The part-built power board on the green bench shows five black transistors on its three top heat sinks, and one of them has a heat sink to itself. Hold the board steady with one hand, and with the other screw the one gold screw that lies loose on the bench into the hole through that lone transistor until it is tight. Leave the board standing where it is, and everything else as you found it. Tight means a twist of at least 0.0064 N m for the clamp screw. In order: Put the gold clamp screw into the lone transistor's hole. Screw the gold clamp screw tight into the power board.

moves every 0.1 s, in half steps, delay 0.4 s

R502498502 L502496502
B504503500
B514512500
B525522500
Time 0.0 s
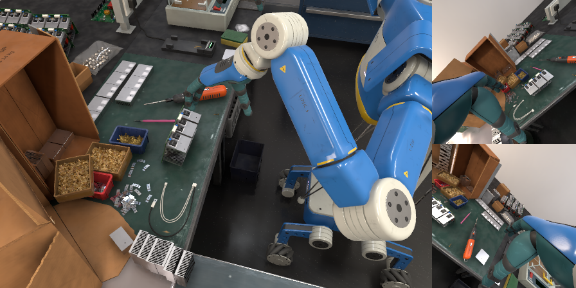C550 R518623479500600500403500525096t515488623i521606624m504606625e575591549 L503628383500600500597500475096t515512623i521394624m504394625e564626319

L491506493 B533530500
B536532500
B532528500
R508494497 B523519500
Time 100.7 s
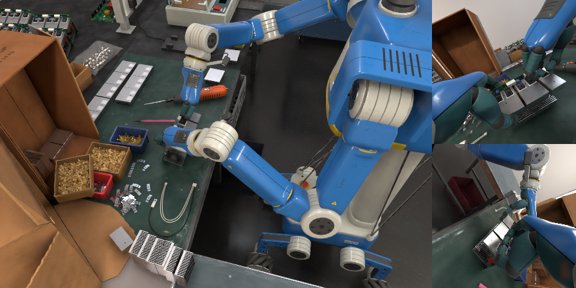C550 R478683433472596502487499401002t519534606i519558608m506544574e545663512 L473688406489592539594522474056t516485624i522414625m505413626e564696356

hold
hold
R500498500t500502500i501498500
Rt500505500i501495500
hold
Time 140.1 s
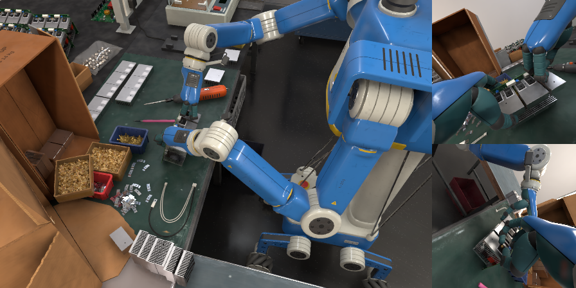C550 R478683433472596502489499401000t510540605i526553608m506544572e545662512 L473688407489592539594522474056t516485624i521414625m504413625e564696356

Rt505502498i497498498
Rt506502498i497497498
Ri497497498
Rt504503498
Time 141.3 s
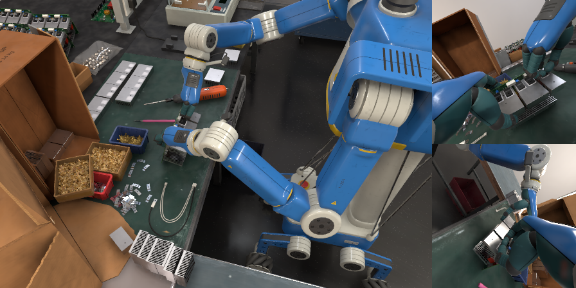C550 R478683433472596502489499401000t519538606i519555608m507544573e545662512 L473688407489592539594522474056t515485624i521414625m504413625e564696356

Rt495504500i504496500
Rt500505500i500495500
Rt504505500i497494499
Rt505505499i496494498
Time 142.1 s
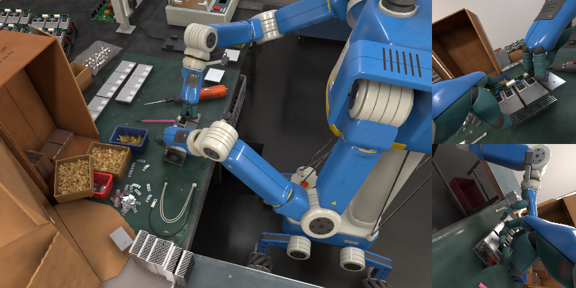C550 R478683433472596502489499401000t511541606i525552608m507544573e545662512 L473688407489592539594522474056t515485624i521414625m504413625e564696356

Rt505502498i498497498
Ri497497498
Rt504503498
hold
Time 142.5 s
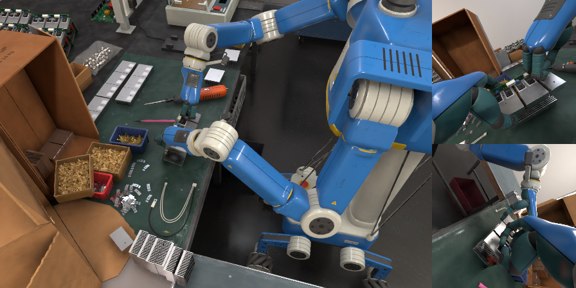C550 R478683433472596502489499401000t513540606i523553609m507544573e545662512 L473688407489592539594522474056t515485624i521414625m504413625e564696356

Rt503504498
Rt501498499i499502499
Rt501497499i499505499
Rt500496499
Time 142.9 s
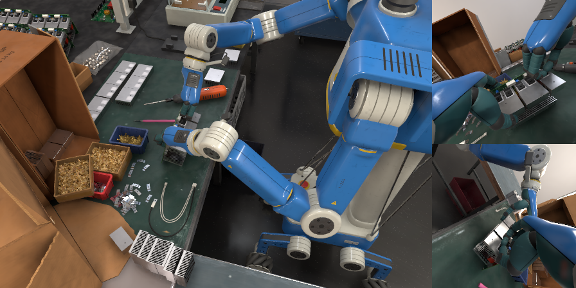C550 R478683433472596502489499401000t517539606i520554609m507544573e545662512 L473688407489592539594522474056t515485624i521414625m504413625e564696356

Rt497498500i503503500
Rt493499500i507499500
Rt491502500i508497500
Rt493504500i505496500
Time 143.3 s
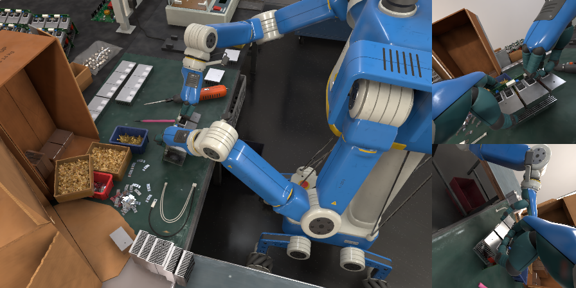C550 R478683433472596502489499401000t519537605i519556608m507544573e545662512 L473688407489592539594522474056t515485624i521414625m504413625e564696356

Rt497504500i501496500
Rt502505500i498495499
Rt505506499i496494498
Rt505504500
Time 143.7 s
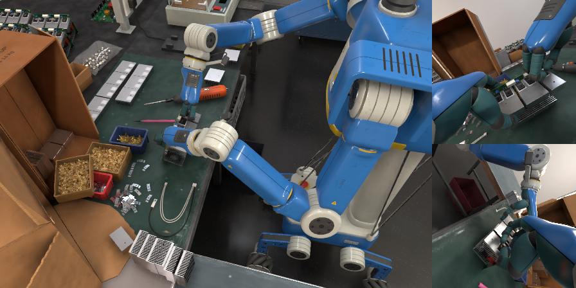C550 R478683433472596502489499401000t513536605i525557608m507544573e545662512 L473688407489592539594522474056t515485624i521414625m504413625e564696356

Ri497497499
Rt504502499
Rt504502498i497497498
Rt504502498
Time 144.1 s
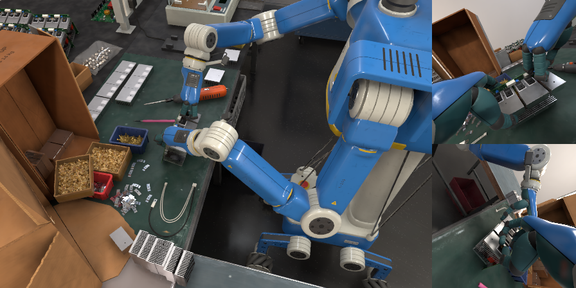C550 R478683433472596502489499401000t511541605i525552608m507544573e545662512 L473688407489592539594522474056t515485624i521414625m504413625e564696356

Rt504502498i497497497
Rt504503498i497497498
Rt504503498
hold
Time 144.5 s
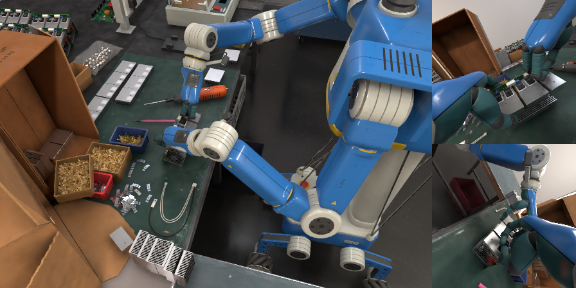C550 R478683433472596502489499401000t514540606i523554609m507544573e545662512 L473688407489592539594522474056t515485624i521414625m504413625e564696356

Rt502499500i500500499
Rt501496500i499503500
Ri499505500
Rt498497500i501504500
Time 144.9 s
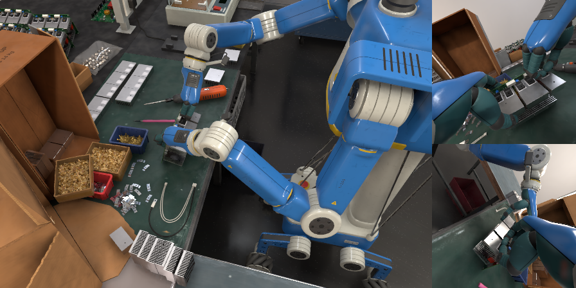C550 R478683433472596502489499401000t518539606i519554609m507544573e545662512 L473688407489592539594522474056t515485624i521414625m504413625e564696356

Rt494499500i505501500
Rt491501500i508498500
Rt492503500i507496500
Rt496504500i503496499
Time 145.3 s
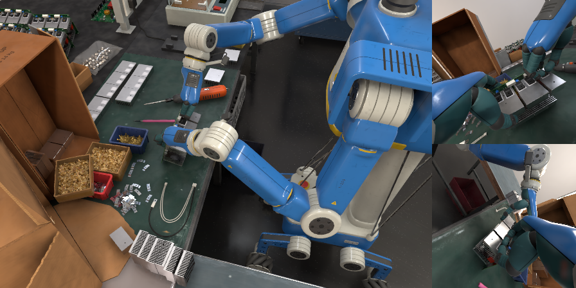C550 R478683433472596502489499401000t519536606i518557609m507544573e545662512 L473688407489592539594522474056t515485624i521414625m504413625e564696356

Rt501505500i499495499
Rt504506499i496494498
Rt505505499i496494499
Rt504502499i497497499
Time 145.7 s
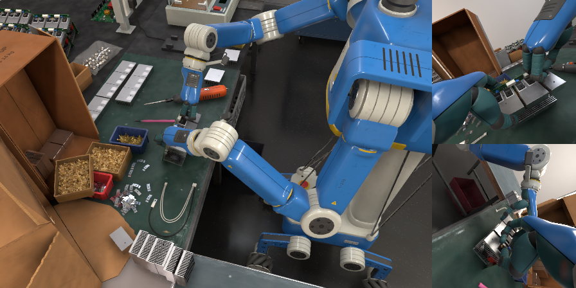C550 R478683433472596502489499401000t510537606i527556609m507544573e545662512 L473688407489592539594522474056t515485624i521414625m504413625e564696356

hold
Rt504502498
Rt504503498i498498498
Rt504503498i497498498
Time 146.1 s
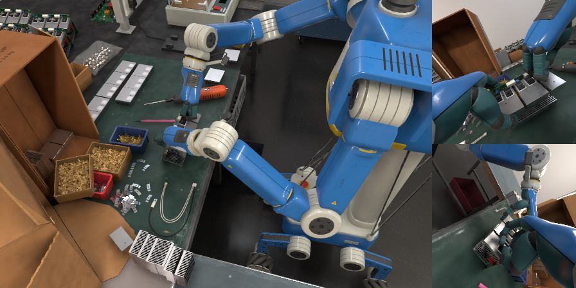C550 R478683433472596502489499401000t512541606i524552608m507544573e545662512 L473688407489592539594522474056t515485624i521414625m504413625e564696356

Rt504503498
Rt504503498i498497498
Rt504503498
hold
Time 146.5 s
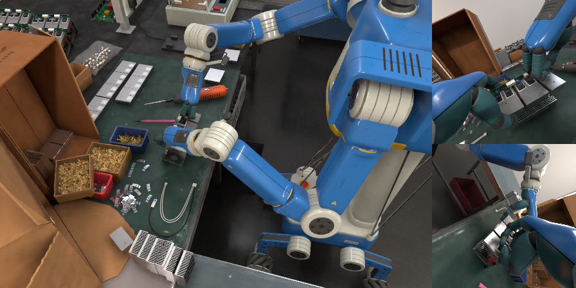C550 R478683433472596502489499401000t515540606i522553609m507544573e545662512 L473688407489592539594522474056t515485624i521414625m504413625e564696356

Rt501498499i499502499
Rt501496499i499505499
Rt500496499i500505499
Rt496498500i503502500
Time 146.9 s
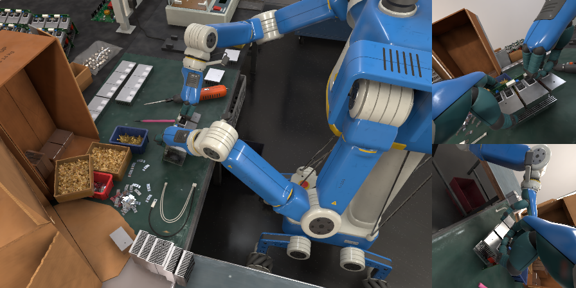C550 R478683433472596502489499401000t518539606i519554609m507544573e545662512 L473688407489592539594522474056t515485624i521414625m504413625e564696356

Rt492500500i507499500
Rt491503500i508496500
Rt494504500i505496500
Rt499504500i501496500
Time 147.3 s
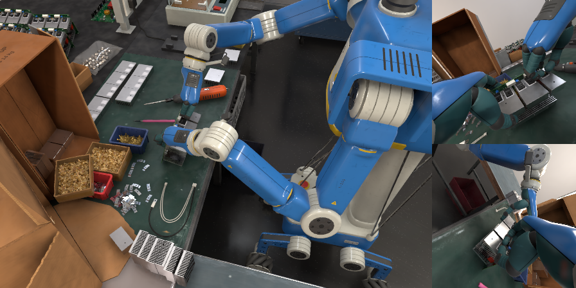C550 R478683433472596502489499401000t519536605i519558608m507544573e545662512 L473688407489592539594522474056t515485624i521414625m504413625e564696356

Rt503505500i497495499
Rt505505499i496494498
hold
hold
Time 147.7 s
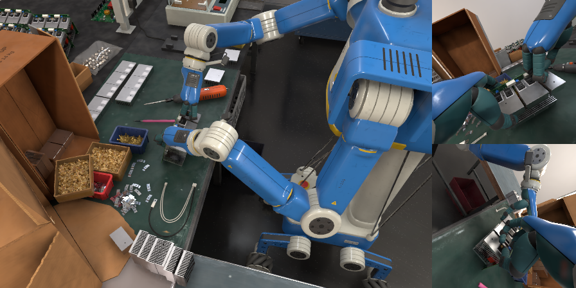C550 R478683433472596502489499401000t510538605i527555608m507544573e545662512 L473688407489592539594522474056t515485624i521414625m504413625e564696356

Rt504502499i497497498
hold
Rt505502498i497497498
Ri497497498
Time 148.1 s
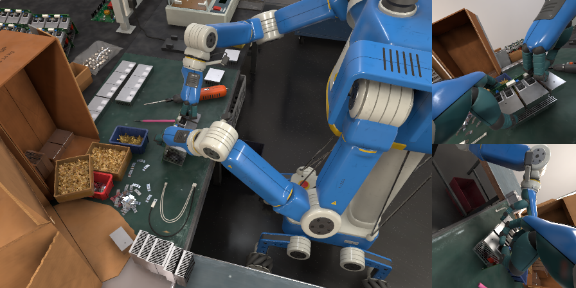C550 R478683433472596502489499401000t512541606i525552608m507544573e545662512 L473688407489592539594522474056t515485624i521414625m504413625e564696356

Rt505503498i497497498
hold
hold
Rt501499499i499501499
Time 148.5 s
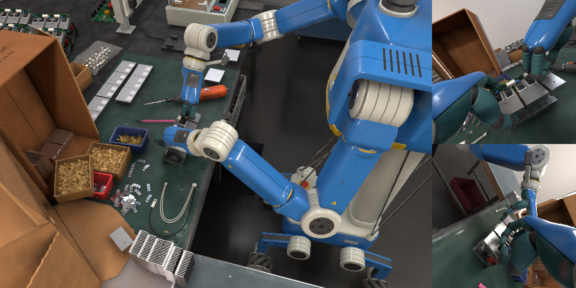C550 R478683433472596502489499401000t515539606i522554609m507544573e545662512 L473688407489591539594522474056t515485624i521414625m504413625e564696356

Rt502496499i499504499
hold
Rt498497500i502503500
Rt493499500i505500500
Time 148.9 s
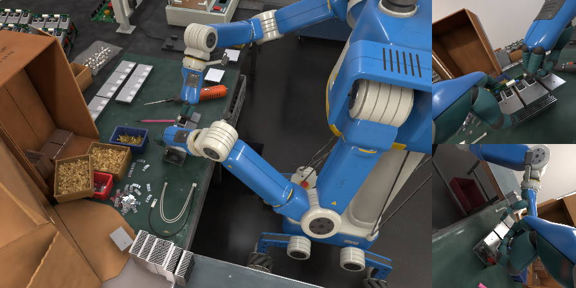C550 R478683433472596502489499401000t518539606i519554609m507544573e545662512 L473688407489591539594522474056t515485624i521414625m504413625e564696356

Rt490502500i508498500
Rt492503500i506497500
Rt497504500i503496500
Rt502505500i499495499
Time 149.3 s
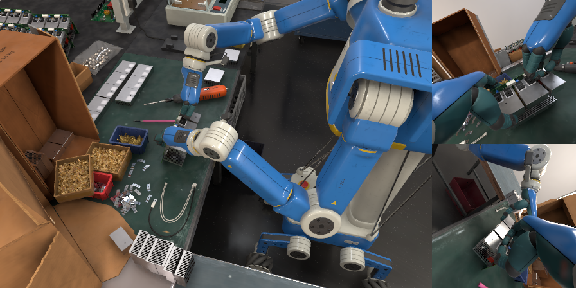C550 R478683433472596502489499401001t518535605i520558608m507544573e545662512 L473688407489592539594522474056t515485624i521414625m504413625e564696356

Rt504506499i496494498
Rt505504500i496495499
hold
Rt504502499
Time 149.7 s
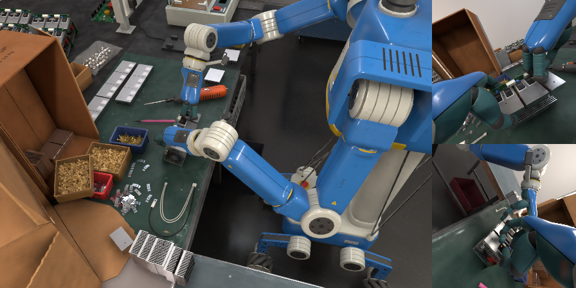C550 R478683433472596502489499401000t510539605i527554608m507544573e545662512 L473688407489592539594522474056t515485624i521414625m504413625e564696356

Ri498497497
Rt504502498i497497497
Rt504502498
Rt505503498i497496498
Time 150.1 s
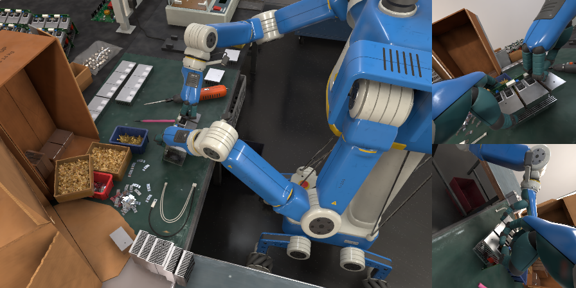C550 R478683433472596502489499401000t513540606i524553609m507544573e545662512 L473688407489592539594522474056t515485624i521414625m504413625e564696356

hold
Rt503503498
Rt502499499i499500499
Rt501497499i499502499
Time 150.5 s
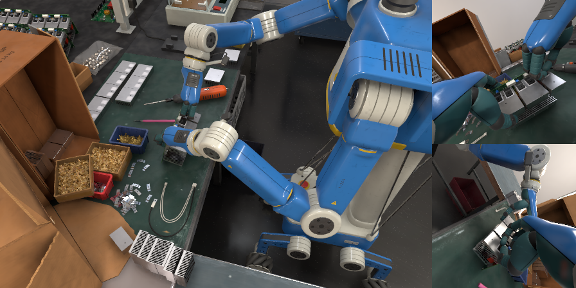C550 R478683433472596502489499401000t516539606i522554609m507544573e545662512 L473688407489592539594522474056t515485624i521414625m504413625e564696356

Rt501496499i499505499
Rt499497500i501504500
Rt495498500i504502500
Rt491501501i507498500
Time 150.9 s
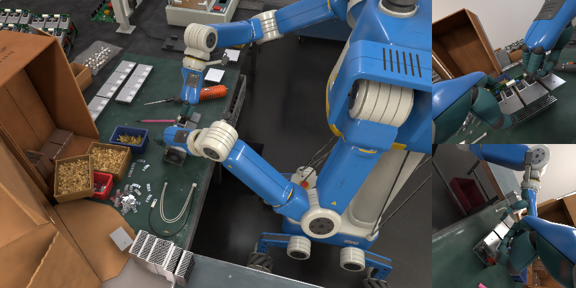C550 R478683433472596502489499401000t519539606i519554609m507544573e545662512 L473688407489591539594522474056t515485624i521414625m504413625e564696356

Rt491503500i507496500
Rt495504500i504496500
Rt500505499i500495499
Rt504505499i497494498
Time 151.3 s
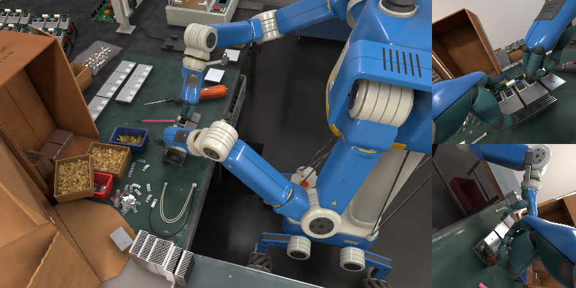C550 R478683433472596502489499401001t518535605i520559608m507544573e545662512 L473688407489592539594522474056t515485624i521414625m504413625e564696356

Rt505505499i496494498
Rt504503500i497497499
hold
Rt504502499i497497498
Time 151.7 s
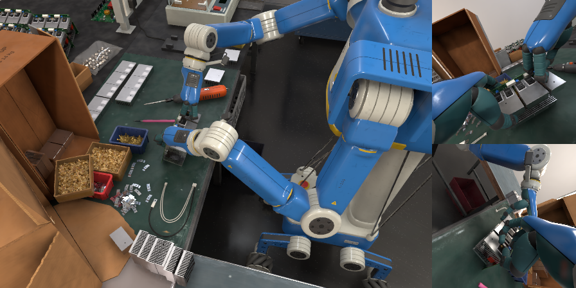C550 R478683433472596502489499401000t510539605i527554608m507544573e545662512 L473688407489592539594522474056t515485624i521414625m504413625e564696356

Rt504502498
Rt504502498i497497498
Rt504503498
Rt504503498i497497498
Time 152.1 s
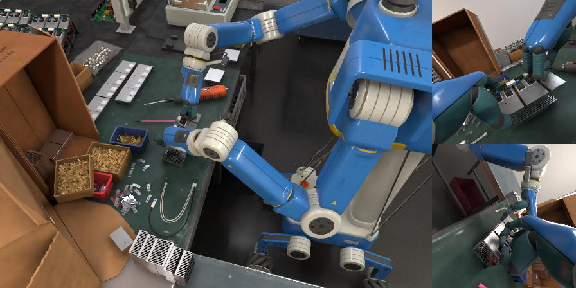C550 R478683433472596502489499401000t513540606i524553609m507544573e545662512 L473688407489592539594522474056t515485624i521414625m504413625e564696356

hold
Rt503504498
Rt502498499i500501499
Rt502496499i500504499
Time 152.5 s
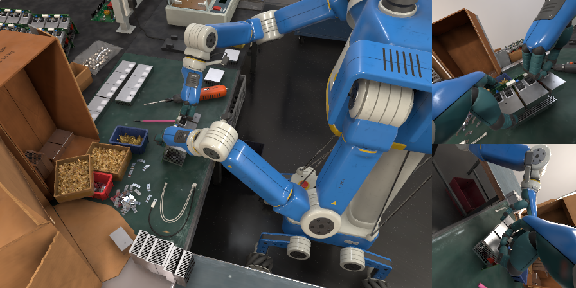C550 R478683433472596502489499401000t516539606i521554609m507544573e545662512 L473688407489591539594522474056t515485624i521414625m504413625e564696356

Rt500496499i500504499
Rt496497500i502503500
Rt492500500i506500500
Rt491502500i508497500
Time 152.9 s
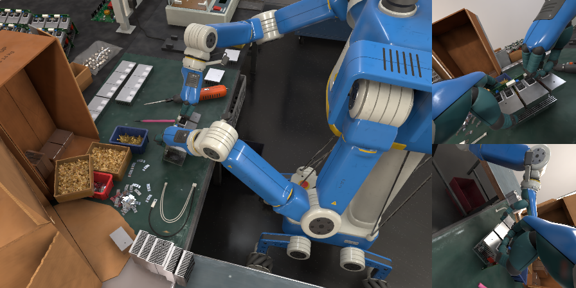C550 R478683433472596502489499401000t519538606i519555608m507544573e545662512 L473688407489591539594522474056t515485624i521414625m504413625e564696356

Rt493504500i505496500
Rt498504500i501496500
Rt503505500i498495499
Rt505506499i497494498
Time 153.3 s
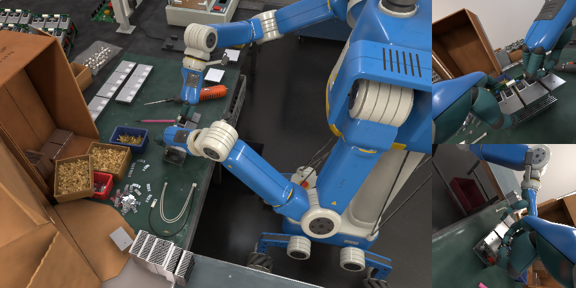C550 R478683433472596502489499401001t515535605i521558608m507544573e545662512 L473688407489592539594522474056t515485624i521414625m504413625e564696356

Rt505504500i497496499
hold
Rt504502499i497497498
Ri497497497
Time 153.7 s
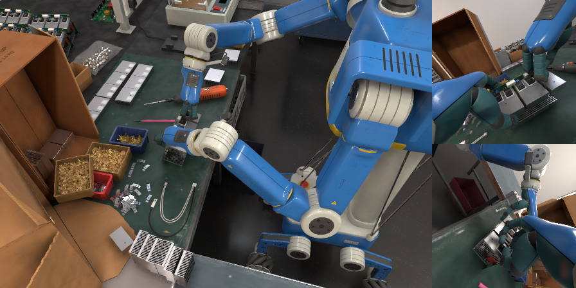C550 R478683433472596502489499401000t510540605i526553608m507544573e545662512 L473688407489592539594522474056t515485624i521414625m504413625e564696356

Rt504502498
Rt504502498i497497498
Rt504503498i497496498
Rt504503498
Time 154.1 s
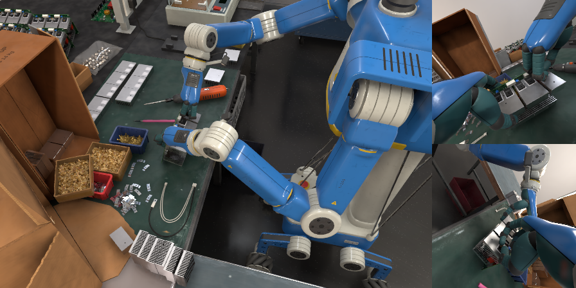C550 R478683433472596502489499401000t514540607i524553609m507544573e545662512 L473688407489592539594522474056t515485624i521414625m504413625e564696356

hold
Rt502499499i500500499
Rt501496499i499503499
Ri499505499
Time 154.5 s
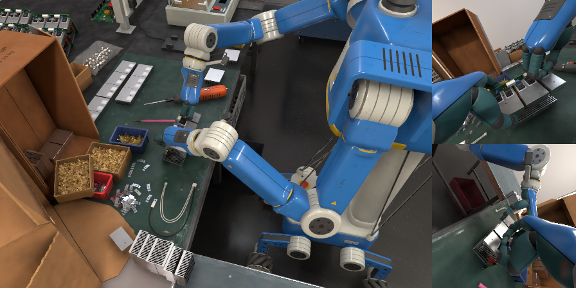C550 R478683433472596502489499401000t517539606i520554609m507544573e545662512 L473688407489591539594522474056t515485624i521414625m504413625e564696356

Rt498497500i501504500
Rt494499500i505501500
Rt491501500i508498500
Rt492503500i507496500
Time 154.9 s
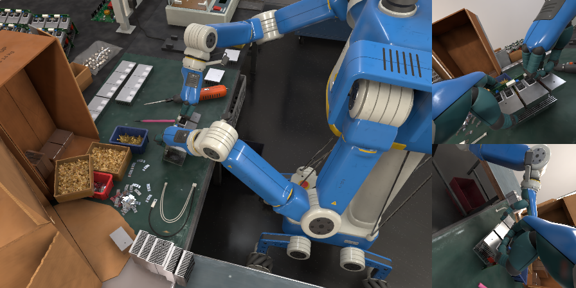C550 R478683433472596502489499401000t519538605i519555608m507544573e545662512 L473688407489591539594522474056t515485624i521414625m504413625e564696356

Rt496504500i503496500
Rt501505500i499495499
Rt504506499i496494498
Rt505505499i496494498
